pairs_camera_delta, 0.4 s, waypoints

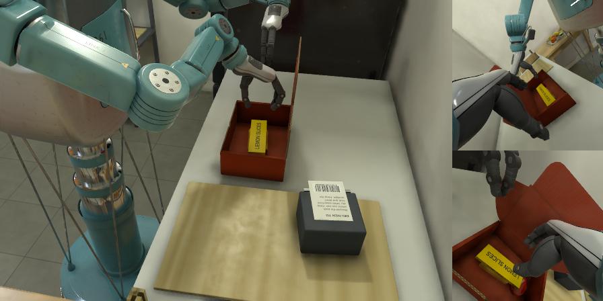R 90 -123 999, 6 77 63, 99 1 -11, 50, tips 15 14 124, 21 79 125, 4 79 126. L 118 -271 1096, -4 91 42, 18 -41 89, 96, tips 15 12 123, 21 -106 124, 4 -106 125. Base. Camera 675, -1 -78 -63

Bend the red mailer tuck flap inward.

R: position x=-4 y=-45 z=-44 rotation rx=+4.5 ry=+11.5 rz=-17.5 grip=-7 thumb thumb_x=+0 thumb_y=+3 thumb_z=-1 index index_x=+0 index_y=-3 index_z=+0 middle middle_x=+0 middle_y=-2 middle_z=-1 | L: position x=-1 y=+0 z=+0 grip=-1 thumb thumb_x=+0 thumb_y=+0 thumb_z=+1 index index_x=+0 index_y=+0 index_z=+0 middle middle_x=+0 middle_y=+0 middle_z=+0 | base forward=+0 left=+0 turn_left=+0.0
